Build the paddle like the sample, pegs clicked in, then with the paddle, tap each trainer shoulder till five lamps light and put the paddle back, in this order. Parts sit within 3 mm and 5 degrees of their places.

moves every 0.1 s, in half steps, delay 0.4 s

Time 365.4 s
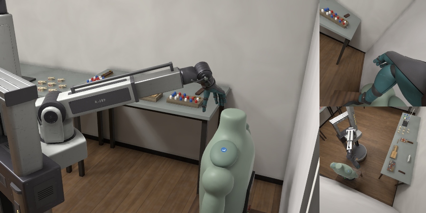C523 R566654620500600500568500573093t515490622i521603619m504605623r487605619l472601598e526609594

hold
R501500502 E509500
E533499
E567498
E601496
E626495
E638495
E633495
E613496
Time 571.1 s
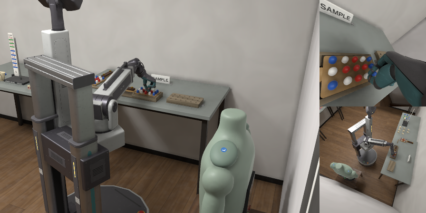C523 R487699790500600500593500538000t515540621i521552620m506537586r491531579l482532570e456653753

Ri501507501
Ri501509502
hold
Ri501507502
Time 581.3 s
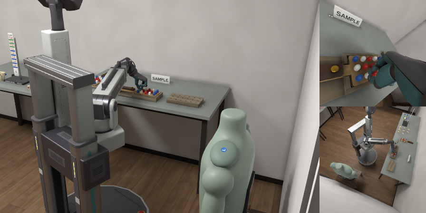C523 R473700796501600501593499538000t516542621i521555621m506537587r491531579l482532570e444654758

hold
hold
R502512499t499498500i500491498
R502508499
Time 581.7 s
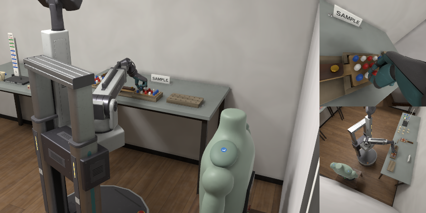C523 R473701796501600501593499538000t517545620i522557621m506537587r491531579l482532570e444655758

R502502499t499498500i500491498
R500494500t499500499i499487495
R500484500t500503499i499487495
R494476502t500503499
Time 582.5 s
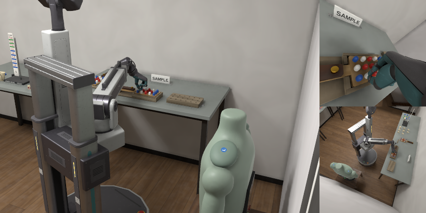C523 R473699796500600500593500538000t515539621i521549619m506537586r491531579l482532570e444653758

R493512505
R498512501
R502510499
R502510499t500503499
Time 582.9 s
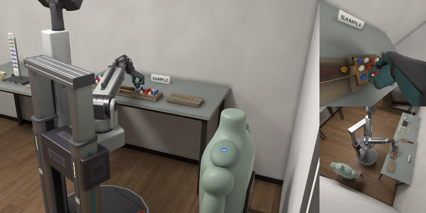C523 R467697799500600500593500538000t515540621i521552620m506537587r491531579l482532570e440651761

R502512499
R500514500
R499516498i501499500
R497520499i502503501
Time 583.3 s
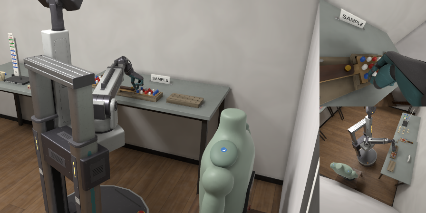C523 R466699799500600500593500538000t515541621i520552620m506537587r491531579l482532570e439653761

R497522499i502506501
R498522501i502509502
Ri502509502
Ri501509502
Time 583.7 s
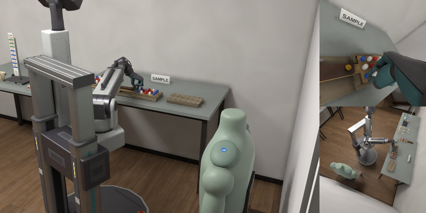C523 R466700799501600500593499538000t515541621i521552620m506537587r491531579l482532570e438654761

Ri500509502
hold
Ri499509501
R500516500i500506501
R502510499i501505501
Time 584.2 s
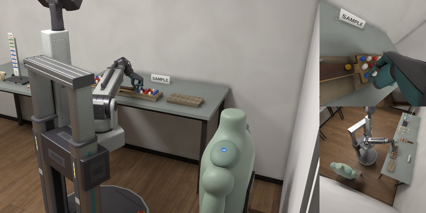C523 R466700799501600501593498537000t515541621i521553620m506537587r491531579l482532570e438654761

R504502498i501496500
R504494500i500491498
R508484510i500491497
R514476523i500496499
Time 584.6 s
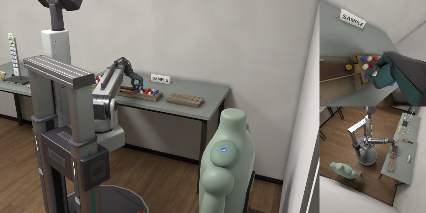C523 R466700799501600501593499538000t515541621i520554620m506537587r491531579l482532570e438654761

R524482548i500501500
R532494567
R530506561i499501500
R519510540
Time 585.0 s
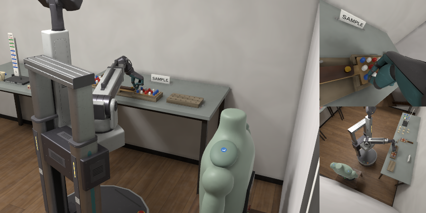C523 R466698800500600500593500538000t515540622i521549619m506537587r491531579l482532570e439653762

R509512518
R504512505
R502510499
R500510500
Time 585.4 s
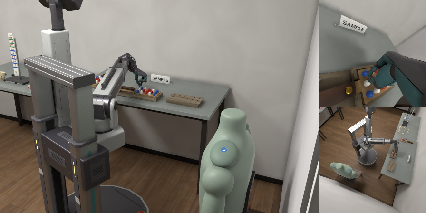C523 R472697812500600499593500538000t515540622i521552620m506537587r491531579l482532570e443651773

R500512500
R499514498
R499518498i501501500
R499522498i501505501
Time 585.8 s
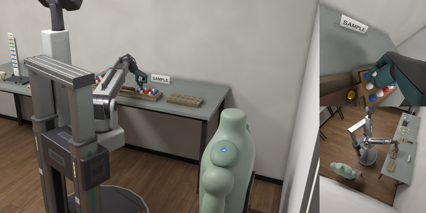C523 R472699813500600500593500538000t515540622i521552620m506537587r491531579l482532570e444653775

Ri502509502
hold
R500522500i501508502
hold
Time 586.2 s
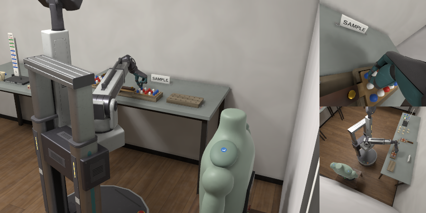C523 R472700813501600501593499537000t515540622i521551620m506537587r491531579l482532570e444654775

Ri500503502
Ri499497500
Ri499494498
R499516498i499496499
R499510498i500499500
R501504497i500501500
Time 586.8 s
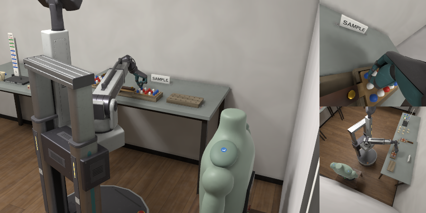C523 R472700813501600501593498537000t515541621i521552620m506537587r491531579l482532570e444654775

R503494497i501501500
R501478497i502504501
R501464497500498500500i501501500
R500468500500490500500i500499500
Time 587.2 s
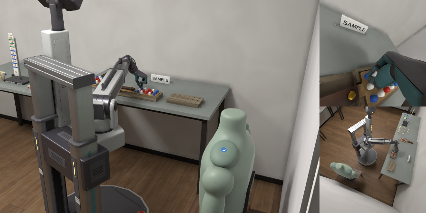C523 R472700814501600501593499538000t515540622i520551620m506537587r491531579l482532570e444654775

R501478502500480500500
R499484503500472500500
R498486501500468500500
R498484501501466502500
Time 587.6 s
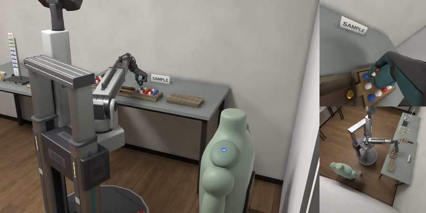C523 R472696813500600500592500538000t515541621i522554621m506537587r491531579l482532570e444650775

R498484501501466502500
R496486502500466500500
R496488502500468500500
R499488503500474500500
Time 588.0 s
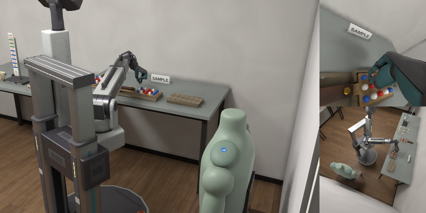C523 R471692814501600500584499554000t515541621i521553620m506537587r491531579l482532570e446647771

R501492502501482502500
hold
R502498499
R502500499500500500500
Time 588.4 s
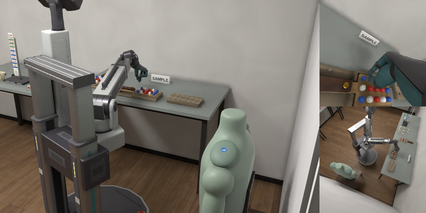C523 R470689814501600500569500573000t515541621i521553620m506537587r491531579l482532570e449644767

hold
hold
hold
B504499500
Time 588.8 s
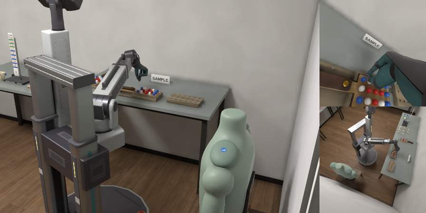C523 R470688814500600500563500578000t515541621i521553620m506537587r491531579l482532570e450644766

B516495500
B530491500
B537489500
B532490500
B518494500
